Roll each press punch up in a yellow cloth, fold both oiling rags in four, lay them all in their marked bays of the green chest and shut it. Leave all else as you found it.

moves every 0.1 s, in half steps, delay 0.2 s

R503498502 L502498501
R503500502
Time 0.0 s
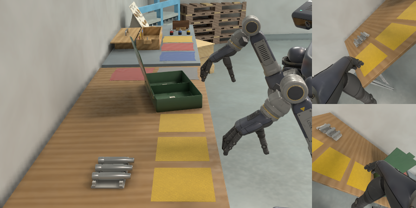C522 R559612587500600500402500520096t515488623i521606624m504606625r487607622l472604602e620628577 L565636490500600500598500480096t515512623i521394624m504394625r487393622l472396602e625651469

L503500502
R502500501e503500499 L503500502e505502503
Re504498498 Le506500506
Re506498499 Le507500507
Re506500499 Le509500508
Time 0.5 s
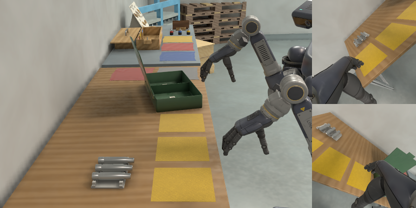C522 R559612587500600500402500520096t515488623i521606624m504606625r487607622l472604602e621627577 L565636490500600500598500480096t515512623i521394624m504394625r487393622l472396602e626651470

Re506498499 Le511498509
Re508498498 Le511498512
Re510498499 Le512498515
Re510498499 Le515496517
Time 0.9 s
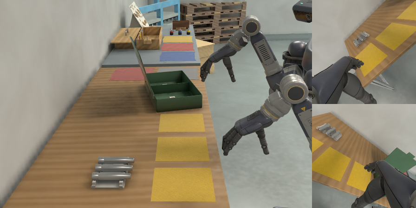C522 R559612587500600500402500520096t515488623i521606624m504606625r487607622l472604602e622627577 L565636490500600500598500480096t515512623i521394624m504394625r487393622l472396602e628650472

R503502502e512496501 Le517496518
Re513496502 Le515496520
Re512494503 Le515494520
Re511494505 Le514494522
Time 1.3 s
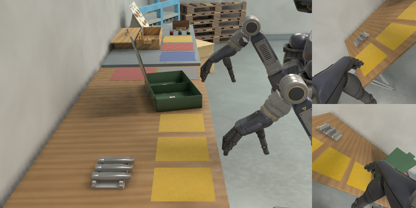C522 R559613587500600500402500520096t515488623i521606624m504606625r487607622l472604602e625626577 L565636490500600500598500480096t515512623i521394624m504394625r487393622l472396602e631649476

Re511494505 Le516492523
Re513492506 Le515492524
Re513492506 Le515490524
R502498501e514492507 Le515490524
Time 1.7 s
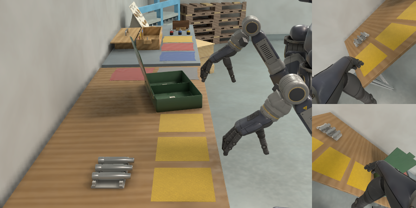C522 R559613587500600500402500520096t515488623i521606624m504606625r487607622l472604602e627624578 L565636490500600500598500480096t515512623i521394624m504394625r487393622l472396602e634647481

Re513490506 Le512490525
Re513492506 Le512490522
Re510494507 Le509492518
R503498502e508494506 Le508492517
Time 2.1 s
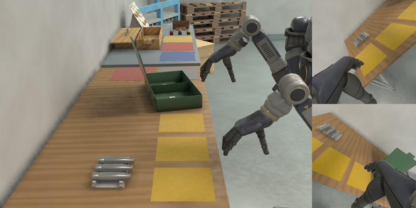C522 R559612587500600500402500520096t515488623i521606624m504606625r487607622l472604602e630622579 L565637489500600500598500480096t515512623i521394624m504394625r487393622l472396602e637645486

Re507494504 Le506492513
L503496502
R503498502e503496502 Le503496507
hold
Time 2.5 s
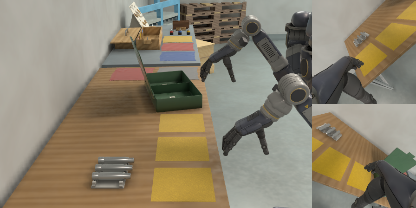C522 R559612587500600500402500520096t515488623i521606624m504606625r487607622l472604602e632622580 L565636490500600500598500480096t515512623i521394624m504394625r487393622l472396602e638643489

hold
hold
hold
B501501500
B505506502
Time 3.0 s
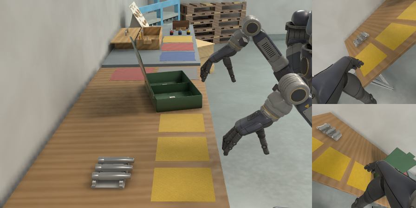C522 R559612587500600500402500520096t515488623i521606624m504606625r487607622l472604602e632621581 L565636490500600500598500480096t515512623i521394624m504394625r487393622l472396602e639643490

B513515506
B521524510
B528533513
L493504496 B533540516
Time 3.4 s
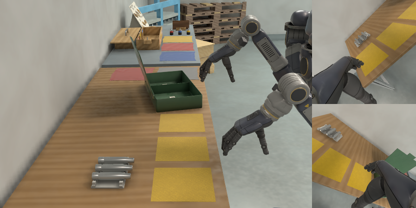C522 R556612584500600500402500519096t515488623i521606624m504606625r487607622l472604602e626621575 L563636486500600499598500481096t515512623i521394624m504394625r487393622l472396602e634643484

B537545518
B540547519
B541548519
B540548519
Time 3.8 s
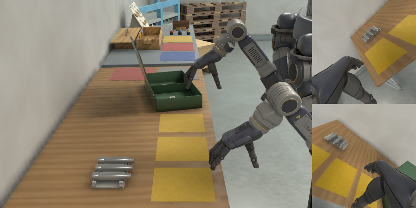C522 R536612562500600500401500514096t515488623i521606624m504606625r487607622l472604602e607621557 L549636465500600500599500486096t515512623i521394624m504394625r487393622l472396602e620643467

B538546518
B535541516
B529535514
B523528511
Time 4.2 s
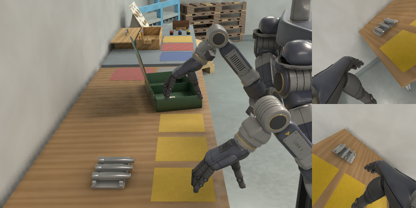C522 R517612538500600500400500508096t515488623i521606624m504606625r487607622l472604602e589621538 L534637441500600500600500492096t515512623i521394624m504394625r487393622l472396602e607643448

B516519508
B508509504
hold
hold
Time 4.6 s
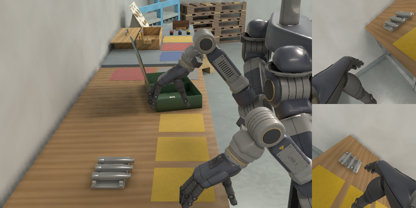C522 R507612524500600500400500505096t515488623i521606624m504606625r487607622l472604602e581621529 L528637428500600500600500495096t515512623i521394624m504394625r487393622l472396602e601643440

hold
hold
hold
hold
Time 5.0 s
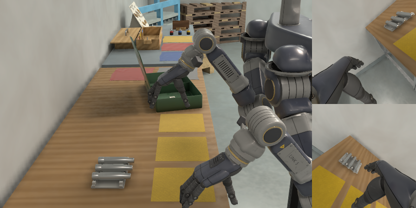C522 R508612525500600500400500505096t515488623i521606624m504606625r487607622l472604602e581621529 L529636429500600500600500495096t515512623i521394624m504394625r487393622l472396602e601643440

hold
hold
hold
Rt500501500i500499500m500499500r500499500
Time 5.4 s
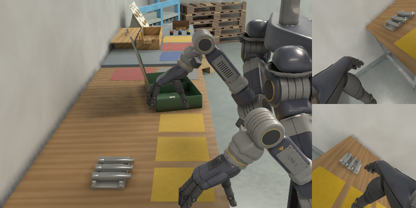C522 R508612525500600500400500505096t515488623i521606624m504606625r487607622l472604602e581621529 L528636429500600500600500495096t515512623i521394624m504394625r487393622l472396602e601643440

R496502502500496500500t500509501i500491501m500491500r500491500l500493504
R492504504500490500500t500512501i500487501m500488500r500488500l500491505e505494496
R487508506500484500500t500515501i500487501m500488500r500488500l501491504e510488492
R483512503500480500500t500513500i500488500m500488500r500488500l501490504e501492496
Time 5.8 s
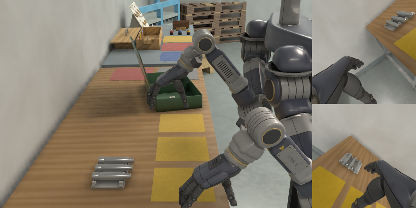C522 R507613525500600500400500503091t515494624i521599625m504601625r488601622l472600604e581621529 L528636429500600500600500495096t515512623i521394624m504394625r487393622l472396602e601643440

R478514504499476502500t500512500i500489500m500488500r500488500l500492502e489500502
R471516507499470502500t500513500i500490500m500488500r500488500l500487501
R468518508500468500500t500512500i500489500m500488500r500488500l500488500
R468520508500468500500t500499500i500499500m500499500r500494500l500494500
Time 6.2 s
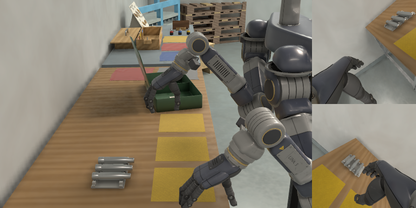C522 R502616525500600500401500486059t515510624i521583626m504585625r488585622l473588609e579620529 L528636429500600500600500495096t515512623i521394624m504394625r487393622l472396602e601643440

R469520506499468502500t500507499i500495499m500498499r500494500l500495500
R471520507499468502500t500501500i500495500m500496500
R471518507500468500500t500504500i500495500m500495500l500497500
R469518506500468500500t500502500m500496500
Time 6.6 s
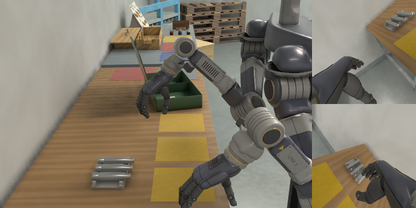C522 R495620526500600500407500462044t515518624i521576625m504578625r488575622l472577609e573620531 L528636429500600500600500495096t515512623i521394624m504394625r487393622l472396602e601643440

R469518506497468501500t501510498i500495499
R469518506497468501500t501520496i500489498m500496499e466490511
R469518506499468502500t500502500i500499500m500499500e466488511
R469518506500468500500t499492502i500505501
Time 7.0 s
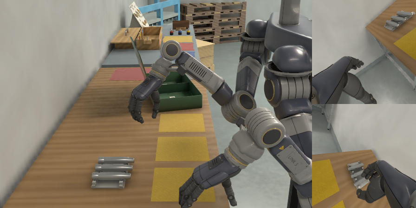C522 R488625527500600500420500441031t516526623i521570625m504573625r488573622l472575609e565619533 L528636429500600500600500495096t515512623i521394624m504394625r487393622l472396602e601643440

R469520506500468500500
R471520507499468502500
R471518507499468502500
R469518506500466500500
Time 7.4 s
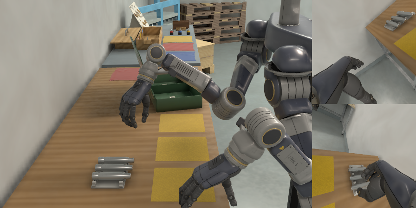C522 R480629528500600500437500422035t515522624i521572625m504572625r488573622l472575609e557617538 L528636429500600500600500495096t515512623i521394624m504394625r487393622l472396602e601643440

R469518506500466500500
R471518507499468502500
R474518507499468502500
R475518505499468502500
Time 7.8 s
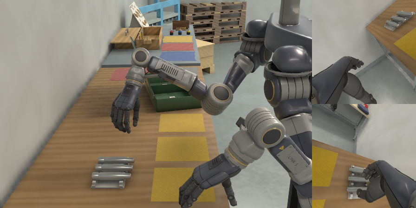C522 R473634529500600501459501409036t515522625i521572625m504572625r488573622l472575609e547614544 L528636429500600500600500495096t515512623i521394624m504394625r487393622l472396602e601643440

R477518506500468500500
R478518504500470500500
R478524504499474502500
R475532505497480501500
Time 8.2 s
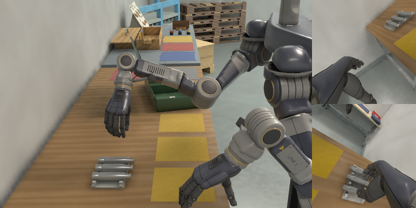C522 R467638530500600501482501402036t515522625i521572625m504572625r488573622l472575609e539610551 L528636429500600500600500495096t515512623i521394624m504394625r487393622l472396602e601643440

R477542506
R482548505499498502500
R491546503
R496540502
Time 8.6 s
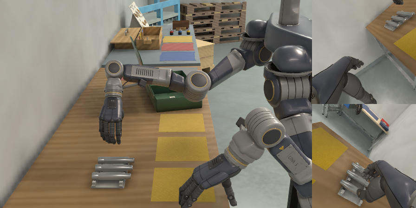C522 R461648531500600500494500400036t515522625i521572625m504572625r488573622l472575609e534609558 L528636429500600500600500495096t515512623i521394624m504394625r487393622l472396602e601643440

R498530503
R499518502
R502508501500500500500
hold
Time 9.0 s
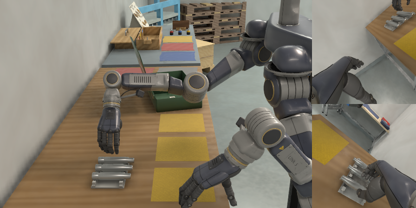C522 R460654531500600500494500400036t515522625i521572625m504572625r488573622l472575609e533611560 L528636429500600500600500495096t515512623i521394624m504394625r487393622l472396602e601643440

hold
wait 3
R504498505
hold
R503498502
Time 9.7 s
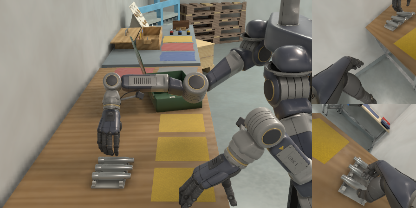C522 R460655531500600500494500400036t515522625i521572625m504572625r488573622l472575609e533611560 L528636429500600500600500495096t515512623i521394624m504394625r487393622l472396602e601643440

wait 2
R503502502
R503506502
R503512502
R502518501
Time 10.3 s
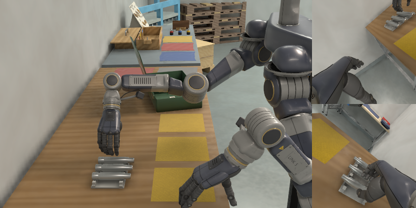C522 R460656531500600500494500400036t515522625i521572625m504572625r488573622l472575609e534611560 L528636429500600500600500495096t515512623i521394624m504394625r487393622l472396602e601643440

R502522501
R503522502
R503520502
R503518502
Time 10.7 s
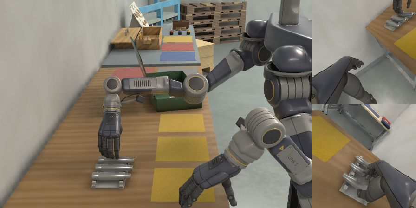C522 R460660531500600500494500400036t515522625i521572625m504572625r488573622l472575609e534613561 L528636429500600500600500495096t515512623i521394624m504394625r487393622l472396602e601643440

R503516502
R503514502
R502510501
R503508502
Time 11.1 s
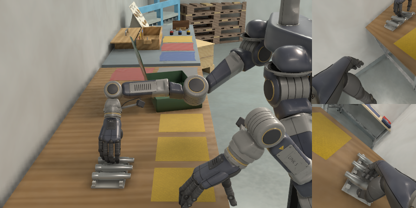C522 R460664531500600500494500400036t515522625i521572625m504572625r488573622l472575609e534614562 L528636429500600500600500495096t515512623i521394624m504394625r487393622l472396602e601643440

R503508502m500501501
hold
Rm500503501
hold
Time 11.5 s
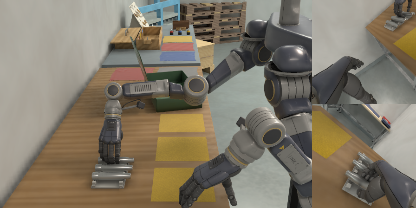C522 R460665531500600499494499400035t515521625i521572625m504570625r488573622l472575609e534614562 L528636429500600500600500495096t515512623i521394624m504394625r487393622l472396602e601643440

Rt500505500i500495500m500497501r500495500l500496500
Rt500506500m500496501l500495500
Rt500506500i500494500m500495500r500495500l500495500
Rt500505500i500494500m500500499r500495500l500495500
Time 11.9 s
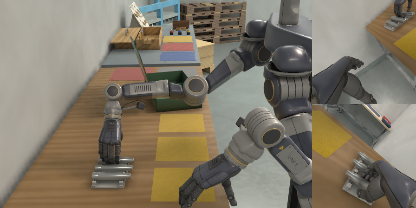C522 R460665531500600500494500400028t515525625i521569626m504568626r488569622l472572609e534614562 L528636429500600500600500495096t515512623i521394624m504394625r487393622l472396602e601643440

Rt500505500i500497500r500495500l500495500
Rt501505498i500496499m500498499r500493500l500493500
Rt502518494i500490497m500494499r500497499
Rt503529488i499483494m500491497r500495498
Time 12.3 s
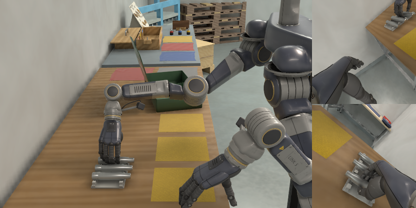C522 R460665531500600500494500400024t515528625i521566626m504567625r487566622l472566609e534614562 L528636429500600500600500495096t515512623i521394624m504394625r487393622l472396602e601643440

Rt503533486i499482493m500491497r501494498
Ri499481493r501495498
hold
hold
